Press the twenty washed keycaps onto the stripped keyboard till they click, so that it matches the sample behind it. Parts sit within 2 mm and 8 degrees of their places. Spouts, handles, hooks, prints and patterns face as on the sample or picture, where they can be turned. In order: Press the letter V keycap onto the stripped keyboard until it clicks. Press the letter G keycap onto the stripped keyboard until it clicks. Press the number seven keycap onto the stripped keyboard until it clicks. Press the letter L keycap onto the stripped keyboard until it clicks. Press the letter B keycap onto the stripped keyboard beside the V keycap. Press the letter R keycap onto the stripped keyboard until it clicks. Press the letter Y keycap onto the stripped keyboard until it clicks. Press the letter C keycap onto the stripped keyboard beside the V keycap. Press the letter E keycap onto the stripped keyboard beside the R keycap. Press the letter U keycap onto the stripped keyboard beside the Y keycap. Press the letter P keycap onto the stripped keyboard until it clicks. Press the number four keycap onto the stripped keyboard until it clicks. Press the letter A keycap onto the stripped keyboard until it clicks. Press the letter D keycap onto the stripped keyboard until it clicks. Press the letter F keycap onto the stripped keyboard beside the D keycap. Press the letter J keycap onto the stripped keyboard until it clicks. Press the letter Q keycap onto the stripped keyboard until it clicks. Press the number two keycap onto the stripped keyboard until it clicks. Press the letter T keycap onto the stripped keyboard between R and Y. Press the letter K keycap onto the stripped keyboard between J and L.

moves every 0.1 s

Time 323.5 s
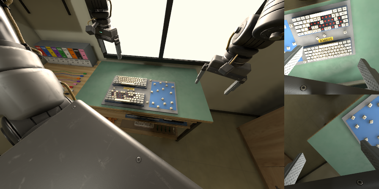C552 R577579322500600500416500555110e585483259 L458568372500600500416500555110e412486329 E533552

hold
R500497500 L500497500
R500491500e500491500 L500490500e500491500
R500482500e500482500 L500481500e500482500
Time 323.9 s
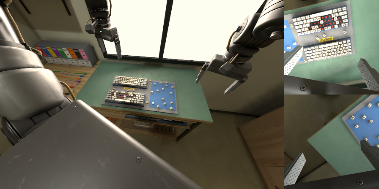C552 R577578322500600500416500555110e585483259 L458567372500600500416500555110e412486329 E533552

R500474499e500475499 L500474499e500475499
R500472499e499474498 L500472499e501474498
R500473499e499475498 L500473499e501475498
R500477500e500477500 L500477500e500478500
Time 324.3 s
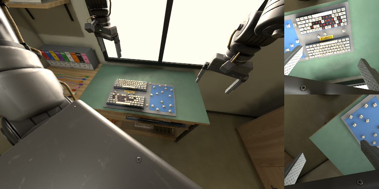C552 R577577322500600500416500555110e585483259 L458566372500600500416500555110e412486329 E533552

R501480500e501478501 L500480500e499479501
R500486500e502482503 L500486500e499482503
hold
R500499500
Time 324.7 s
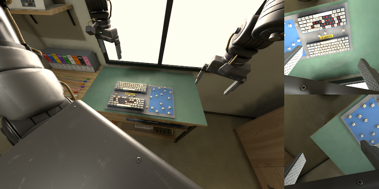C552 R577579322500600500416500555110e585484259 L458568372500600500417500555110e412486329 E533552

hold
hold
hold
hold
B500500504
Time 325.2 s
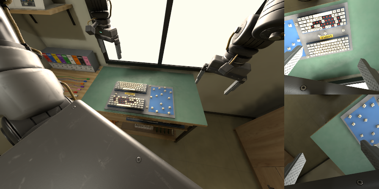C552 R577579322500600500416500555110e585483259 L458568371500600500416500555110e412486329 E533552

B500500514
B500500527
B500500539
R497499500 L497500500 B500500550
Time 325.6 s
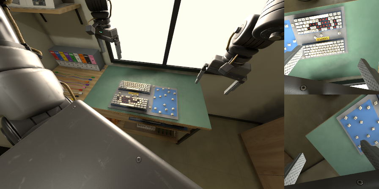C552 R577579322500600500416500555110e584483261 L458568372500600500416500555110e409486328 E533552

B500500559
R498499500 B500500567
L499500499 B500500572
R500500500 B500500578
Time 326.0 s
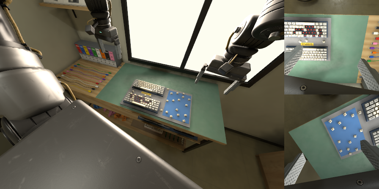C552 R576579322500600500416500555110e585483259 L458568371500600500416500555110e411486329 E533552

B500500581
R499500500 B500500582
B500500580
L500499499 B500500578
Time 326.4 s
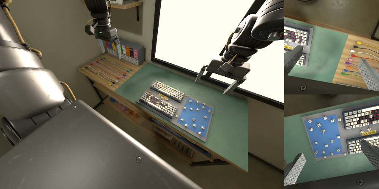C552 R576579322500600500416500555110e585484259 L458568371501600500416501555110e412486329 E533552

B500500573
B500500566
B500500557
B500500548
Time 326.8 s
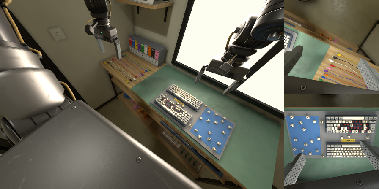C552 R576579322500600500416500555110e585484259 L458568371501600500416501555110e412487329 E533552

R502500499 L502499500 B500500536
B500500525
B500500514
R502500499 L503500500 B501500509
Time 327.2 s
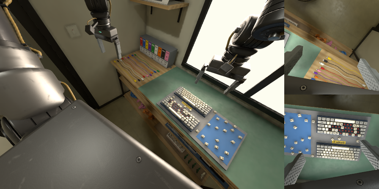C552 R577579322500600500416500555110e585484259 L458568371501600500416501555110e412486329 E533552

B502500518
L501500500 B504500535
R498500501 L497500500 B507500553
B508500563
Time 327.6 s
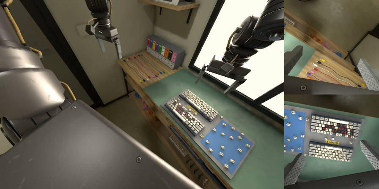C552 R576579322500600500416500555110e584484262 L458567372500600500417500555110e409486328 E533552

B509501568
B508501566
B508500559
B506500546
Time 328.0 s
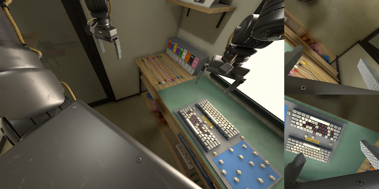C552 R577579322500600500416500555110e586484259 L458568371501600500416501555110e412486329 E533552

B504500531
B501500514
R502500499 L502500500
R502500498
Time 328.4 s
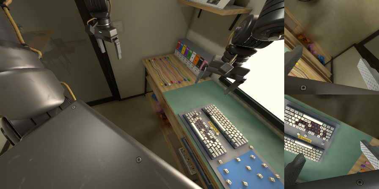C552 R577579322500600500416500555110e586484259 L458568371501600500416501555110e412486329 E533552

hold
hold
hold
hold
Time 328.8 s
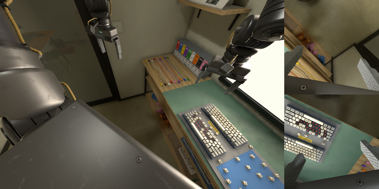C552 R577579322500600500416500555110e585484259 L458568372500600500416500555110e412486329 E533552

hold
hold
hold
E491500
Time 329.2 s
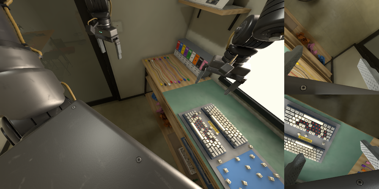C552 R577579322500600500416500555110e585484259 L458568372500600500416500555110e412486329 E533552

E470499
E438499
E404498
E375497
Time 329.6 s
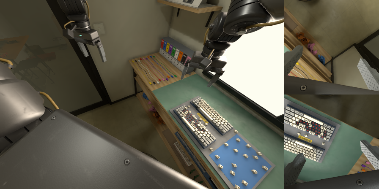C552 R563579332500600500409500542110e581484271 L438568364500600500409500542110e399486316 E525551

E356496
E350496
E357497
E375497
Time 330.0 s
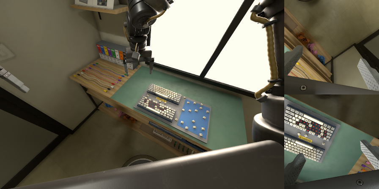C551 R487579349500600500403500477110e538484312 L369568297500600500403500478110e367487235 E487550

E404498
E441499
hold
hold
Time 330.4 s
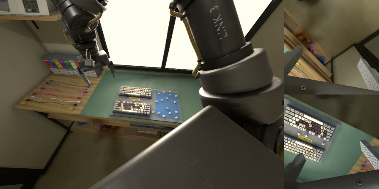C550 R449579338500600500415500447110e509484320 L354568251500600500415500447110e373487191 E468550

hold
hold
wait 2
R501507501500501500460
R503518503500504500460
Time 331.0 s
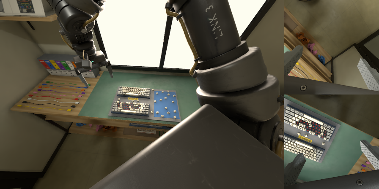C550 R448579337500600500416500446110e508484320 L354568250500600500416500446110e373487190 E467550

R510542510501513501460
R518564519502524501460
R529584530503537501460e507558558
R536593537505546501460e517581571
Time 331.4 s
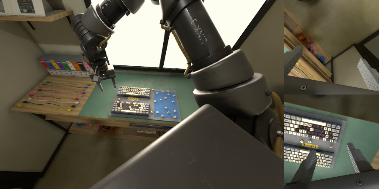C550 R454602344500600502404500473053e508497334 L354568250500600501416501446110e374487190 E467550

R540596541506551501469e523596568
R543596542506553500500e523597553
R542589541505553499500e522589536
R541578538505551498500e520577523
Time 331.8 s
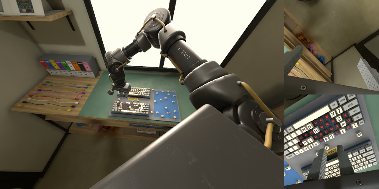C550 R468635357503600508406500533022e517533355 L354568249500600500416500446110e373487189 E467550

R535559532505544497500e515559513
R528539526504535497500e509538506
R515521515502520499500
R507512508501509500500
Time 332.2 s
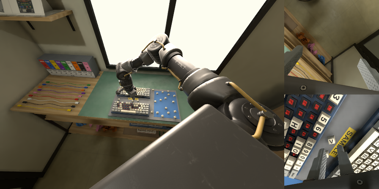C550 R481656369512599509437500578022e521551359 L354568249500600500416500446110e373487190 E467550

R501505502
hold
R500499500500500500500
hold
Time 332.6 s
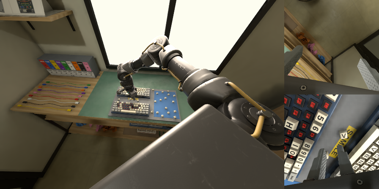C550 R482659370512599509440500580022e521552359 L354568250500600500416500446110e373487190 E467550

R500500500
R499500500
R498500500
R494500501497501504500
R487500503493502510500
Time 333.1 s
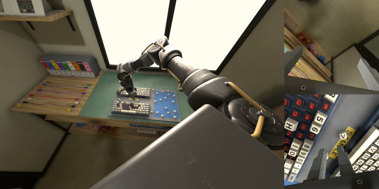C550 R481659371510599508441500581022e522553359 L354568250500600500416500446110e373487190 E467550

R481500505489502515500
R478500506488502517500
R482500505491502514500
R489499503495501508500
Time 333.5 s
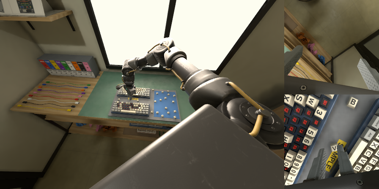C550 R474659372493600495443500582022e529556361 L354568249500600500416500446110e373487190 E467550

R496500500498501503500
hold
hold
hold
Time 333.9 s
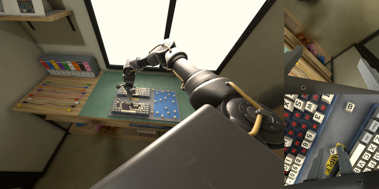C550 R472659373488599492444500583022e530556361 L354568250500600500416500446110e374487190 E467550

hold
R500503500
R499507500500499500500
R499509499
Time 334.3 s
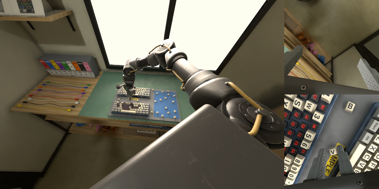C550 R472660373488599492444500583022e529557361 L354568250500600500416500446110e373487190 E467550

R500508500
R501507500
R501507500
R500505500
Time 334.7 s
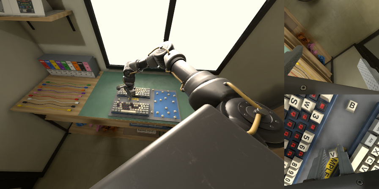C550 R472663373488599492443500582022e529559361 L354568250500600500416500446110e373487190 E467550

R500502500500500501486
hold
R500500500500500500500
R500500500
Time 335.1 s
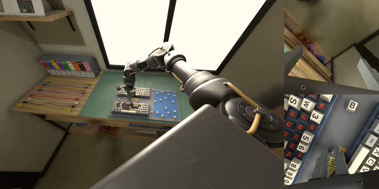C550 R472663373487599492443500582007e529560361 L354568250500600500416500446110e373487190 E467550

hold
hold
R500499500
R500493500
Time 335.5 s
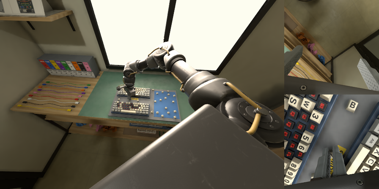C550 R472663373488599492443500582007e529560361 L354568250500600500416500446110e373487190 E467550

R500485500500501500500
R500475499500504500500
R500471497500509500500
R498475492500521500500
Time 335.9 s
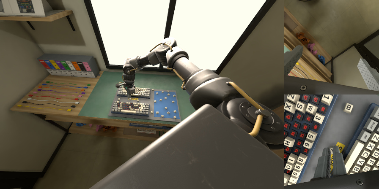C550 R472657372488599492446500584007e531554362 L354568249500600500416500446110e373487190 E467550

R498486487500534500500
R497493484500544500500
R497497482500548500500
R497498481499550500500
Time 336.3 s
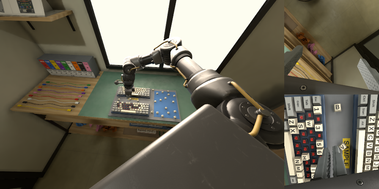C550 R471651366485599500498500600007e536555362 L354568250500600500416500446110e373487190 E467550

R497499481500551500500e496507499
R497499482500551500500e491505498
R498500481500551500500
R498500481500551500500
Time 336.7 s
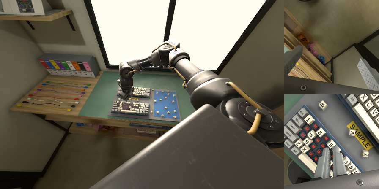C550 R470650359488599510562500578007e533558362 L354568250500600500416500446110e374487190 E467550

R499503480500550500500e477505494
R498504480500550500500e472495493
R498505481500550500500e470489492
R499506484500542500500e471490491
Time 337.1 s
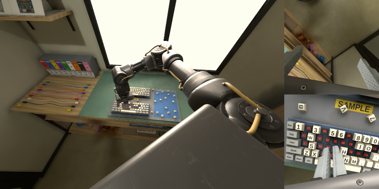C550 R469652352495599515595500530007e523557359 L354568249500600500416500446110e373487190 E467550

R500507487500533500500e477494492
R501508492499520500500
R500507497499510500500
hold
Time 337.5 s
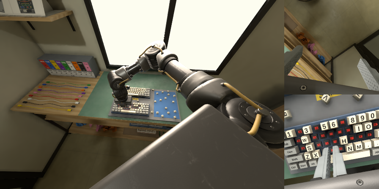C550 R469655348501599515600500490007e517557357 L354569250500600500416500446110e373487190 E467550

hold
hold
hold
R501498500500499500515
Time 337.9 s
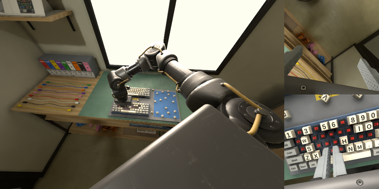C550 R469655348502599515600500490007e517557357 L354569250500600500416500446110e373487190 E467550

R501497503499497500500
R503494514495488500500
R506493526491479500500
R511495540486468498500
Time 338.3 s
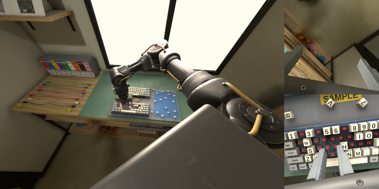C550 R470653353500600509600499505022e522555359 L354569250500600500416500446110e374487190 E467550

R514501548483461496500
R513508546484462495500
R510513535488470496500
R505513520493482497500
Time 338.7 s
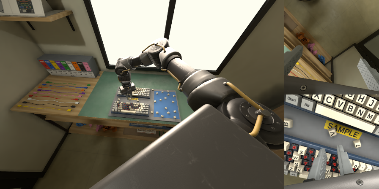C550 R475656369506599489587500550022e520555358 L354568249500600500416500446110e373487190 E467550

R502509509498492499500
R501505502500497500500
hold
hold
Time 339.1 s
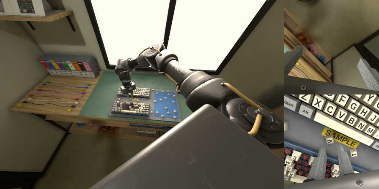C550 R475658372508599487583500556022e517557357 L354568250500600500416500446110e373487190 E467550

hold
hold
R500504500
R500509501
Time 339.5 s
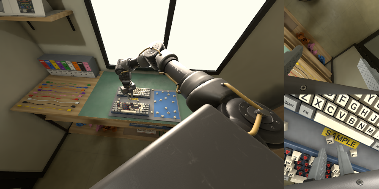C550 R476659372508599488583500556022e517557357 L354569250500600500416500446110e373487190 E467550

R500511501
R499509500
R499508500
R499507500
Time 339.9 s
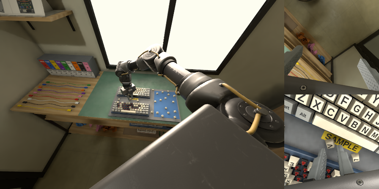C550 R475663372508599488583500556022e516560356 L354569249500600500416500446110e373487190 E467550

R500505500
R500503500500500500487
R501501500
hold
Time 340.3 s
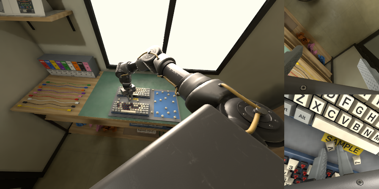C550 R475664372508599488583500556014e515562356 L354569250500600500416500446110e373487190 E467550

hold
R500498500
R500492500500500500494
R500484500500501500500
